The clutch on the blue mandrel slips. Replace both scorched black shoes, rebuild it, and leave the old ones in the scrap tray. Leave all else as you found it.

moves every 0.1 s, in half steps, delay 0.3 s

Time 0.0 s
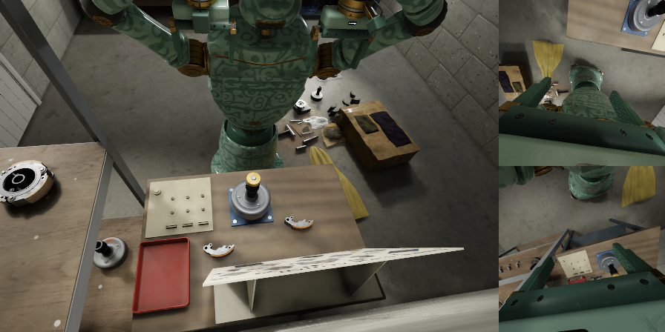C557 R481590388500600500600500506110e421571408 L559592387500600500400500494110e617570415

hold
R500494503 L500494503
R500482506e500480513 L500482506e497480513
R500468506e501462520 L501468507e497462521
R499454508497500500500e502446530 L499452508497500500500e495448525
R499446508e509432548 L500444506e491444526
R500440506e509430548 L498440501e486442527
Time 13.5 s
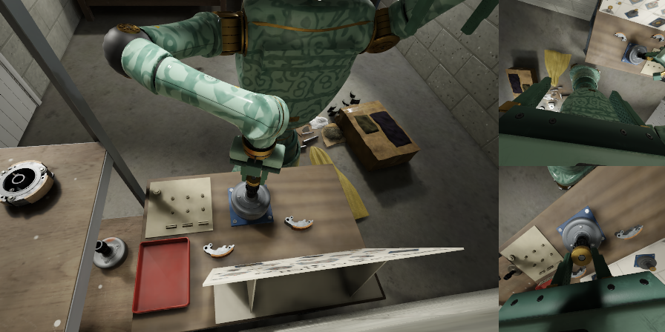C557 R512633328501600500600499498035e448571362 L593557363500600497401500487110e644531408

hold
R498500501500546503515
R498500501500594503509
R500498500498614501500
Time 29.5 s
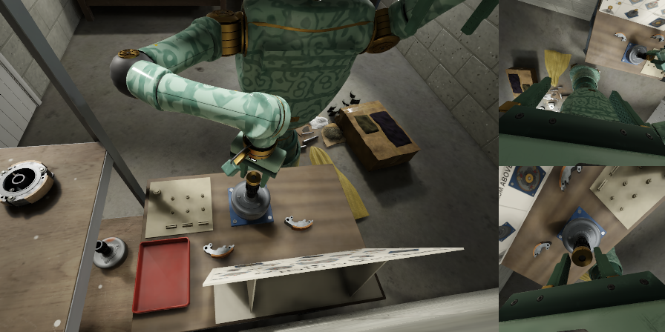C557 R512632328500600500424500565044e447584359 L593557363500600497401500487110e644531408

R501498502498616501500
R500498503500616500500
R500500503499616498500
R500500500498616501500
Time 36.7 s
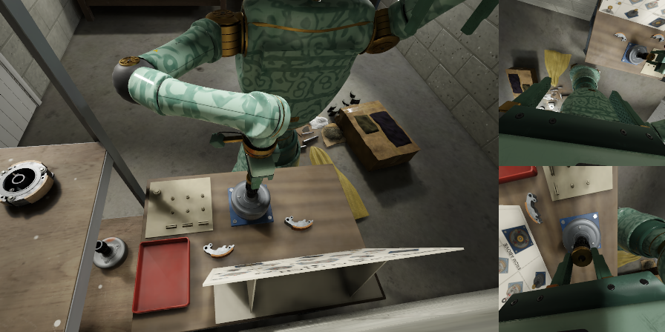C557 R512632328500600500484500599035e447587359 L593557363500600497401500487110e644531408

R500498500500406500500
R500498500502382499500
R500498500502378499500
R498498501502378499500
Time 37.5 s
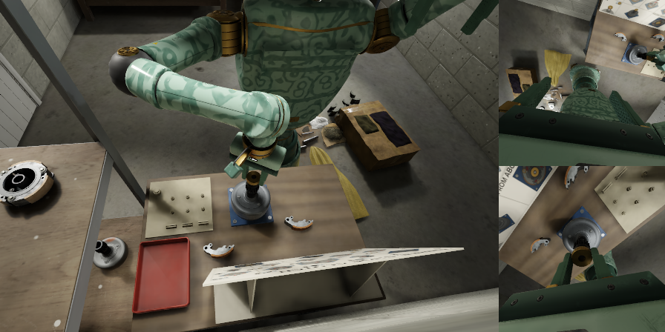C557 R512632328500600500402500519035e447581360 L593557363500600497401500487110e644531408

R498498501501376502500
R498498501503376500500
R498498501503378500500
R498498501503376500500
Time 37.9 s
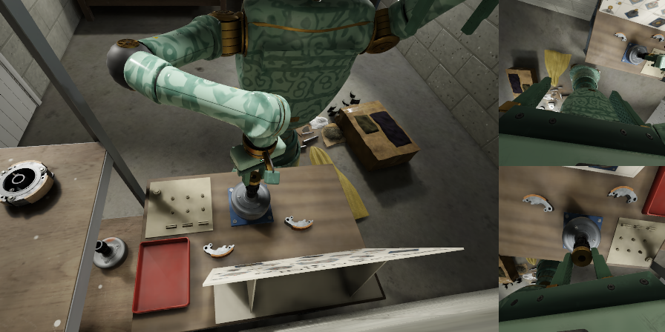C557 R512632328500600500423500436035e447578360 L593557363500600497401500487110e644531408

R498498501500378500500
R498498501500378500500
R497498500502384499500
R497494500502426499500
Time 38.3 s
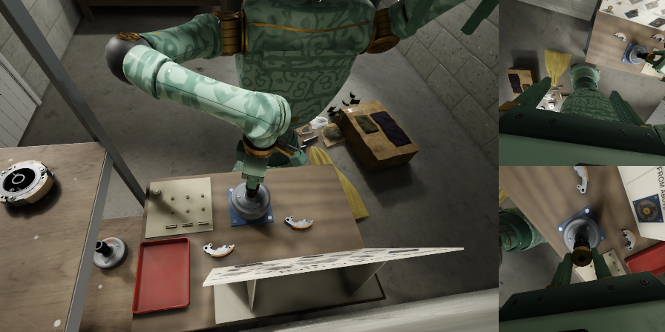C557 R512631328500600500501500400035e448575361 L593557363500600497401500487110e644531408

R497490500500472500500
hold
hold
hold
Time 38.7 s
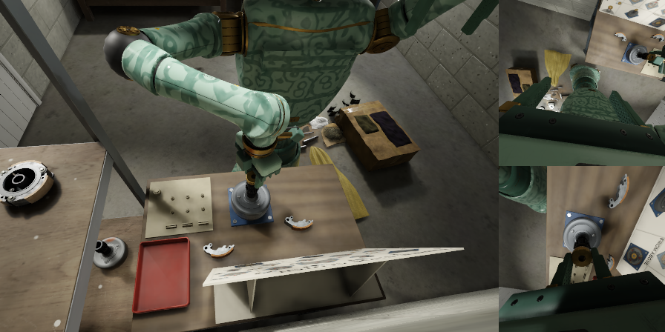C557 R512631328501600500553500415035e448573362 L593557363500600497401500487110e644531408

R494478502
R484464506
R452476517
R421506530500500500500
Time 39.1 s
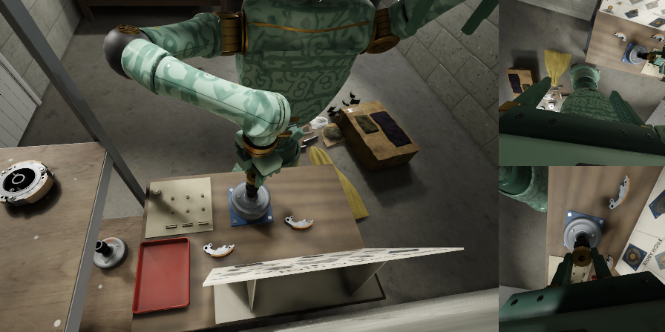C557 R512629328500600500554500416035e448572362 L593557363500600497401500487110e644531408

R402536538
R400558540501498502500
R407574539
R415582535
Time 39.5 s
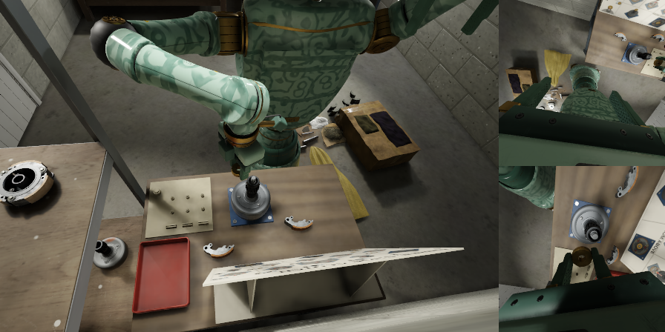C557 R498630333501600499554499416035e436574371 L593557363500600497401500487110e644531408

R420588533
R426594531
R440592525
R457584520500498500500
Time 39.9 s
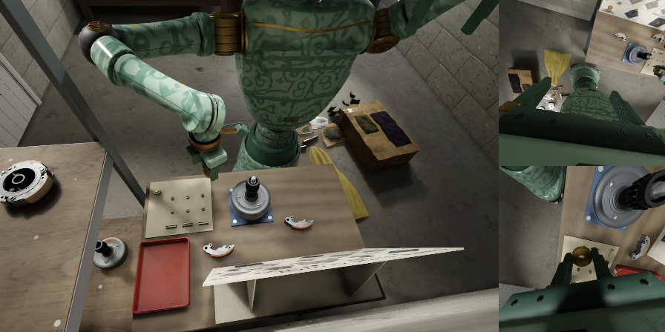C557 R480646340500600500554500416035e423584384 L593557363500600497401500487110e644531408

R476564512
R490546506
R498528501
R500516500500500500514e505494491
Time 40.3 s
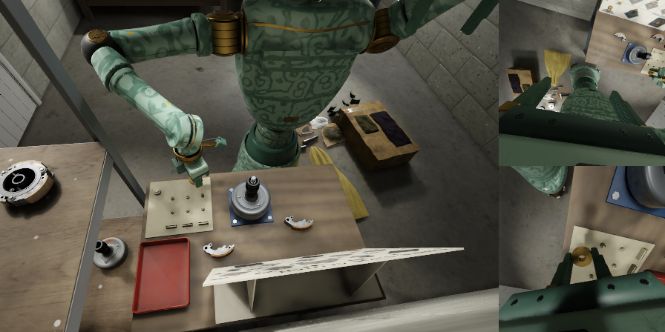C557 R470664343500600500555500416035e418591391 L593557363500600497401500487110e644531408

R500506500500500500509e503494495
R500500500
hold
hold
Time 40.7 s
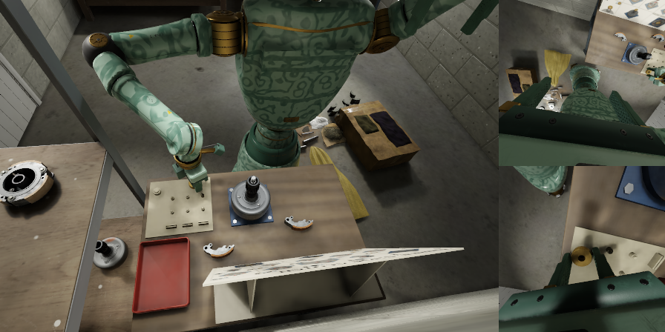C557 R470668343500600500555500416044e419591390 L593557363500600497401500487110e644531408

hold
R502478499
R504456492
R514436470500496500500
R526428447501492502516
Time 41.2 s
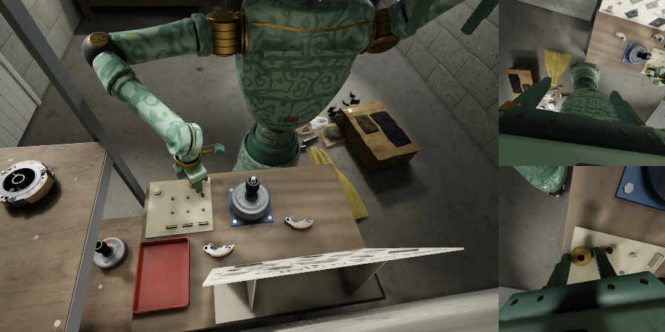C557 R470667343500600500555500416044e419591391 L593557363500600497401500487110e644531408

R540420432501490502500
R551416431500490500500
R565418437500488500500
R578424450500486500500
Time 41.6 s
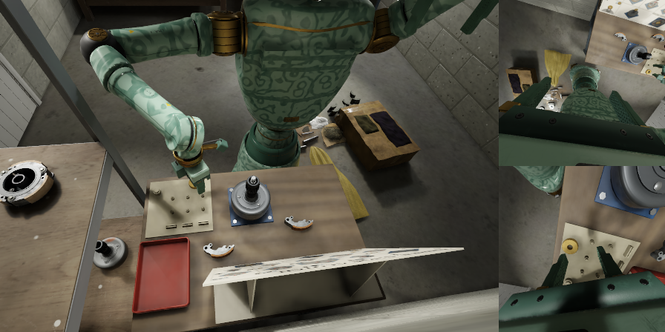C557 R475653334500600500559500419060e423586383 L593557363500600497401500487110e644531408

R592434467499484498500
R602446485499482498500
R599464506500484500500
R588478518500488500500
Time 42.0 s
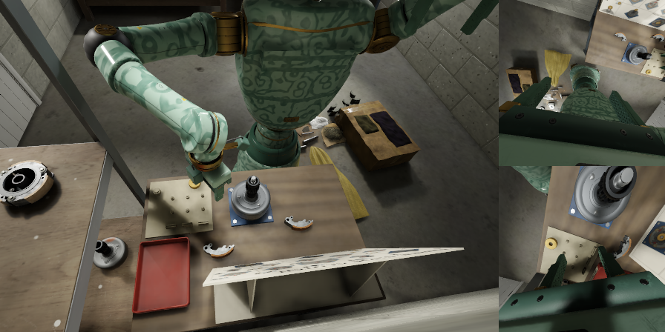C557 R491637324500600500566500425060e436577370 L593557363500600497401500487110e644531408

R565492521499492498500
R544498518499494498500
R526500512
R515500508500498500500
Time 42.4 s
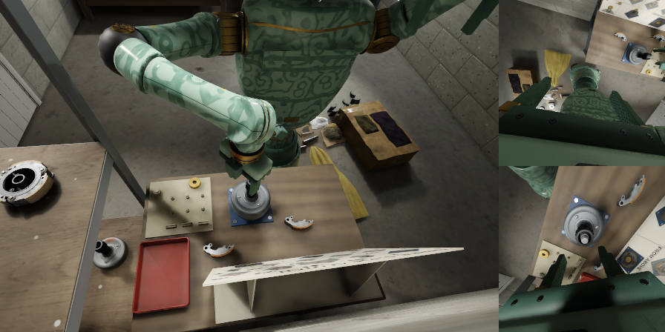C557 R509631326500600500573501432060e446573363 L593557363500600497401500487110e644531408

R507500505
hold
hold
hold
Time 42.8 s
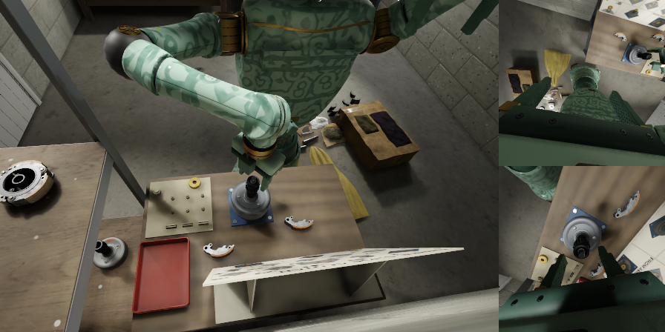C557 R512632328500600500574500433060e449573361 L593557363500600497401500487110e644531408

hold
R501516502e500500500
R501532502
R501536502
R498532501
R498524501
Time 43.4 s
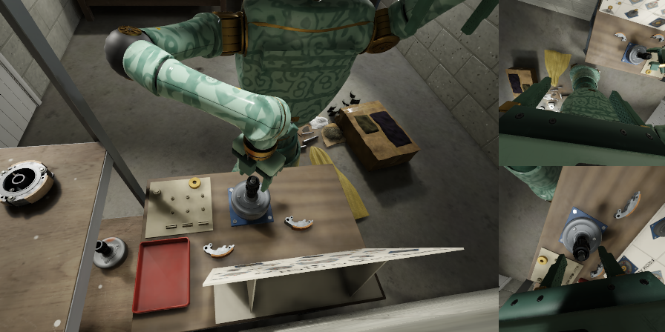C557 R513635328500600500574500433060e449573361 L593557363500600497401500487110e644531408

R500514503
R501506502
hold
hold
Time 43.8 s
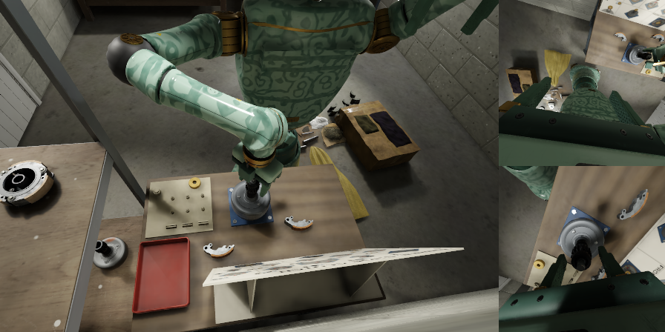C557 R513640328500600500574500433060e449576360 L593557363500600497401500487110e644531408

R498500501500498500460
R498500501500498500460
R500498500500500500460
R500498500500500500490
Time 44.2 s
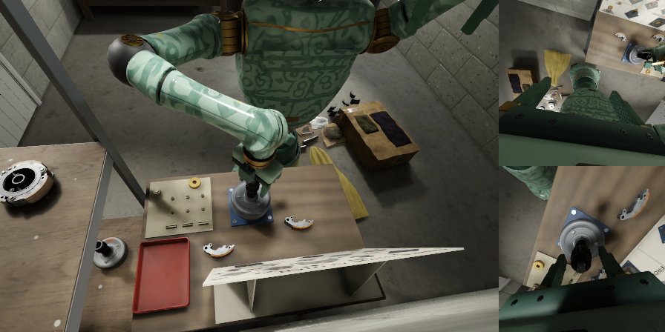C557 R513641328500600500574500433045e449576360 L593557363500600497401500487110e644531408

R501498502500500500490
R501498502499500498490
hold
R500498500500500500500
hold
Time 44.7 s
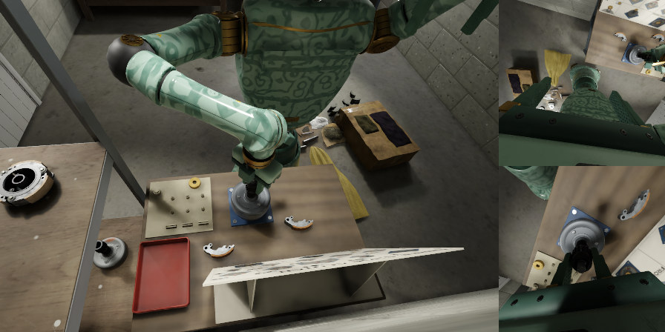C557 R512641328500600500575500433035e448576360 L593557363500600497401500487110e644531408

hold
hold
hold
hold
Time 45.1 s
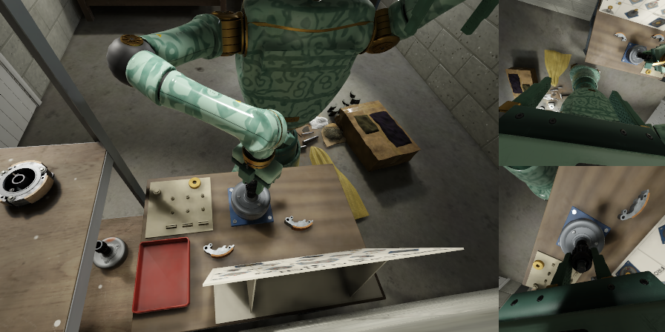C557 R513641328500600500575500433035e449576360 L593557363500600497401500487110e644531408

hold
R501496502
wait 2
R501478502
R500456500
R502434499
R501418502
R501398502
R503380500
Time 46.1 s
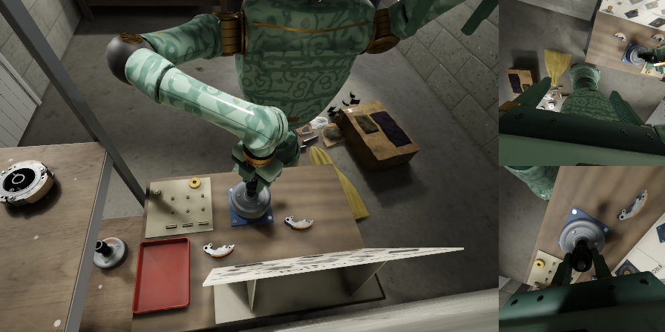C557 R512636328500600501575501433035e449573361 L593557363500600497401500487110e644531408

R509368498
R520372499
R559400502499494498500
R597440507499486498500
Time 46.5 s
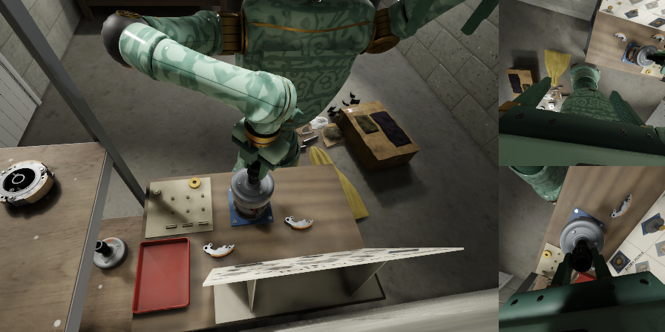C557 R513615328500600501575501434035e451562364 L593557363500600497401500487110e644531408

R613496520497482500500
R606540533498480501500
R586576540500480500500
R568596537500482500500
